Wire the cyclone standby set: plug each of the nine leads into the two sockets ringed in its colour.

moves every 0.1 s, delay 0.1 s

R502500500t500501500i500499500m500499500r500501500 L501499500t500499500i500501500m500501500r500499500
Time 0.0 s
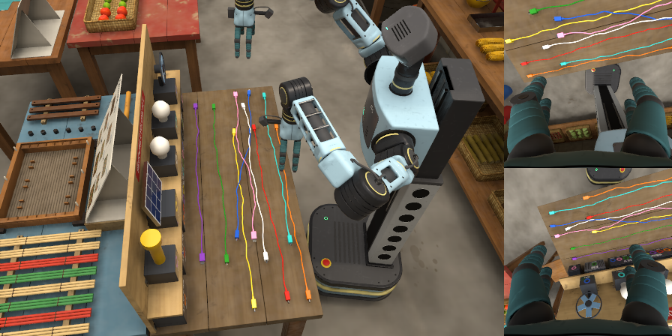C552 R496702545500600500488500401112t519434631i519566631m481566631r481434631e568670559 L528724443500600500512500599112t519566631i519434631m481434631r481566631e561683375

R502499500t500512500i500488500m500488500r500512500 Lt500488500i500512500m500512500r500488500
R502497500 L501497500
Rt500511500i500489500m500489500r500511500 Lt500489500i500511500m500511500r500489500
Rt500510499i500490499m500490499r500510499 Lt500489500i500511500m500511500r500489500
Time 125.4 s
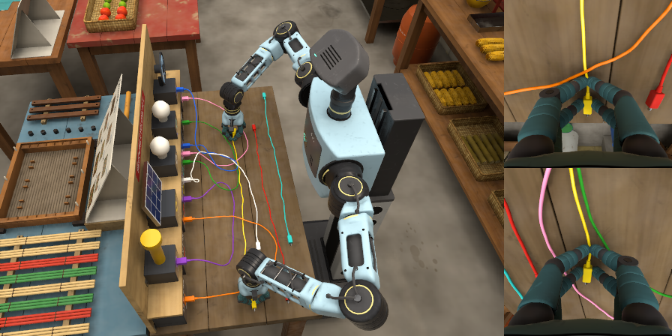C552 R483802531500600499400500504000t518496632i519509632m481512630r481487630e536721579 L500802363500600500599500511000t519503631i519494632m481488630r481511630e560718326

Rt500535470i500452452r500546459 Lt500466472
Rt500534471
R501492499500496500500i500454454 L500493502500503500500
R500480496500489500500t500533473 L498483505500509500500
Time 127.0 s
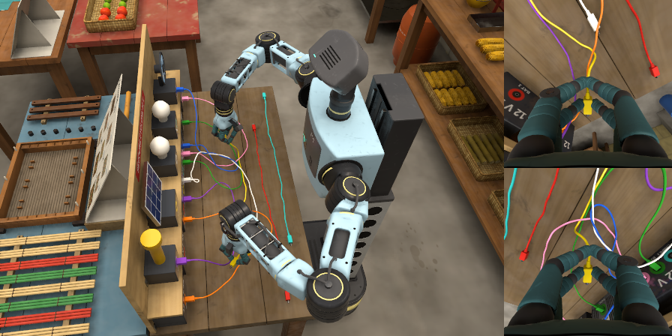C552 R477779505500600500426500432000t518499630i519507631m481511630r481488630e518726571 L488776386500600500584500446000t519502631i519494632m481488630r481511630e540712329

R494508461499476500500 L486479532500521500500
R493510461499476501500 L486480533500521500500
R493511462500477501500 L486481533501522501500
R492512463500477501500 L485483533501522501500
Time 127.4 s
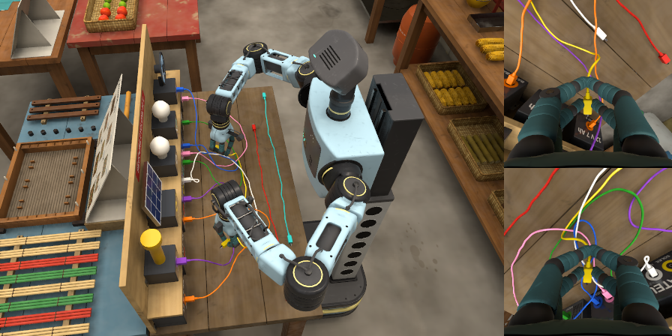C552 R474782491500600500449500414000t518499630i519507631m481511630r481488630e507731562 L484769397501600499568499427000t519502631i519494632m481488630r481511630e529709335

R491513463500476501500 L484486534501521501500e470489522
R490513463499476501500 L482488534500521500500
R489513463499476501500 L479489533500521500500
R489513464499477500500 L477489531500521500500
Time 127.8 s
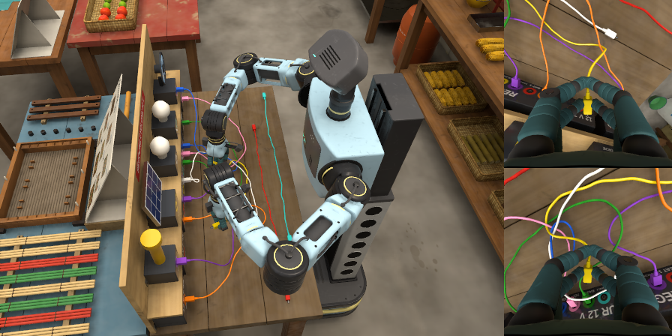C552 R470786478500600500475500403000t518499630i519507631m481511630r481488630e499735551 L478764409500600500547499412000t519502631i519494632m481488630r481511630e518705342

R487513465500476500500 L475490528501521500500
R485513466500476501500 L473491525501521501500
R482512470499478501500 L472494520501519501500
R480510476499480501500 L474497513500517501500
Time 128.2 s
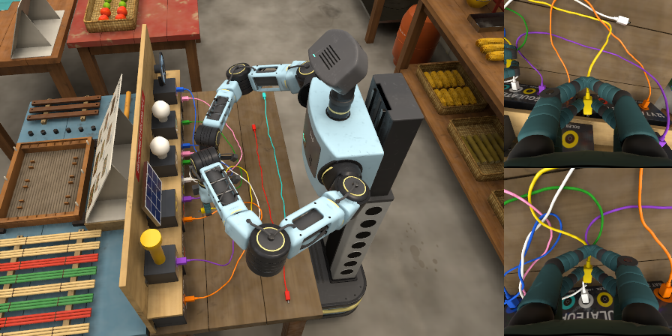C552 R465791466500600500503500400000t518499630i519507631m481511630r481488630e493737539 L469761419501600500523500403000t519502631i519494632m481488630r481511630e509704352

R484507485499486501500 L481499507500512501500
R491503493 L490500502
R497501498500497501500
hold
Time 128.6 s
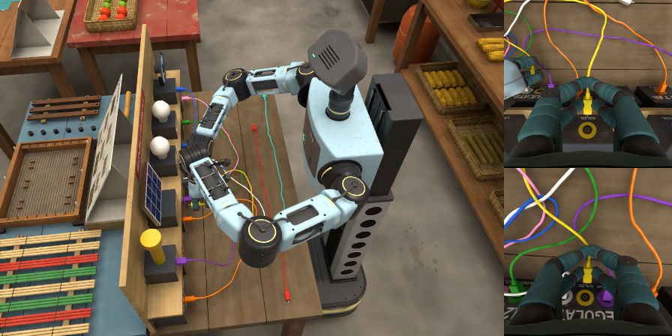C552 R460794461500600500519500402000t518499630i519507631m481511630r481488630e490738532 L462761421500600500510500400000t519502631i519494632m481488630r481511630e505704358

hold
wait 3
L502500500
L502500499
hold
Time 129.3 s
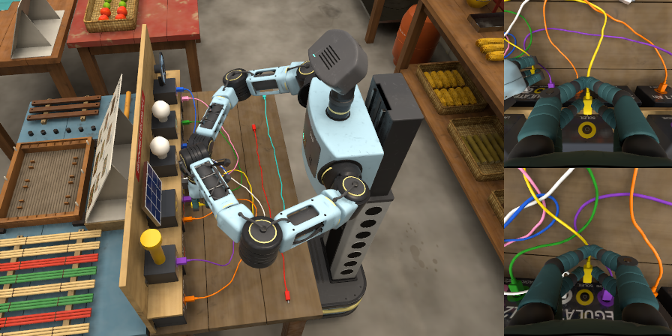C552 R460794461500600500519500402000t518499630i519507631m481511630r481488630e490738532 L462761421500600500510500401000t519502631i519494632m481488630r481511630e505704358

hold
hold
R500499500 L500499501
R492500499500502500500 L492499501
R484501498500503500500 L484500500e494498510
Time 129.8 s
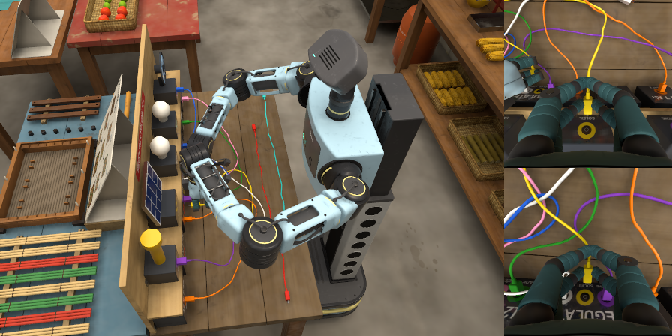C552 R460794461500600500519500402000t518499630i519507631m481511630r481488630e490738532 L462761421500600500510500401000t519502631i519494632m481488630r481511630e505704357

R480502498500503500500e496496490 L480500499
R482501498 L482500499
R486500499 L487499499
R490499499 L491499499
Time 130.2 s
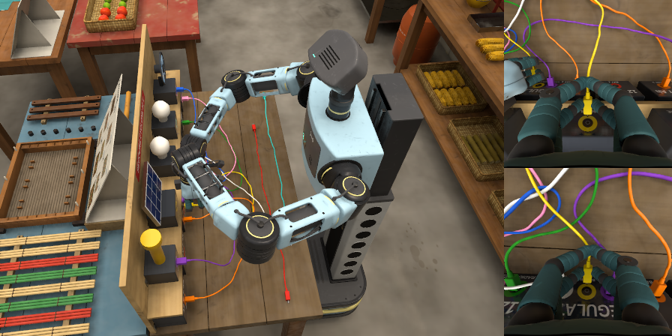C552 R454795461500600500517500401000t518499630i519507631m481511630r481488630e489737529 L456761421500600500510500401000t519502631i519494632m481488630r481511630e503704360

R491499499 L492499499
R491499499 L491500499
R490499499 L489500499
R488499499 L487500499
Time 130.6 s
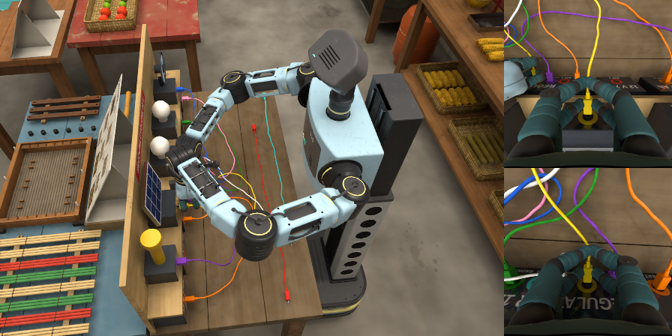C552 R450794460500600500517500401000t518499630i519507631m481511630r481488630e488736527 L453761421500600500510500401000t519502631i519494632m481488630r481511630e502704362

R487500499 L487500499
R487500499 L487500498
R488501499
hold
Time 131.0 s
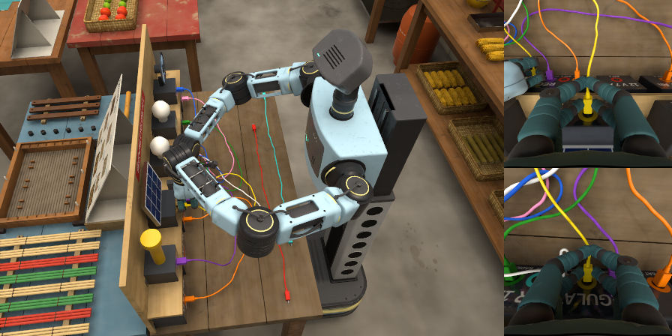C552 R449794460501600500517500401000t518499630i519508631m481511630r481488630e488736525 L452760420500600500510500401000t519502631i519494632m481489630r481511630e501705364

L489502499
hold
hold
hold
